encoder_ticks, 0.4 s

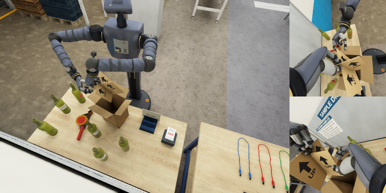R joints 88 68 -110 117 17 8 149, 491 -108 494, -11 97 -22, 98 8 -16, 26, tips 15 26 124, 23 67 125, 6 67 125, -10 40 66, -22 39 60. L joints 104 14 -85 77 112 -85 -3, 497 -25 589, -27 27 -92, -28 90 34, 0, tips 16 -38 124, 25 -48 125, 7 -52 124, -10 -43 56, -22 -42 51. Torso joints 859. Base. Camera 983 424 1320, -53 -13 -84, -26 96 1
3048,2821,791,3383,2241,2134,3742,26,15,26,124,23,67,125,6,67,125,-10,40,66,-22,39,60,3228,2210,1084,2920,3323,1078,2015,0,16,-38,124,25,-48,125,7,-52,124,-10,-43,56,-22,-42,51,859,0,0,2048

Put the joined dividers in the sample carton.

3170,2880,660,3321,2180,2267,3807,26,15,26,124,23,67,125,6,68,125,-10,40,65,-21,39,59,3223,2253,1089,2998,3293,1133,2051,0,21,-61,114,20,-36,120,5,-44,120,-11,-43,55,-22,-42,51,859,0,0,2048
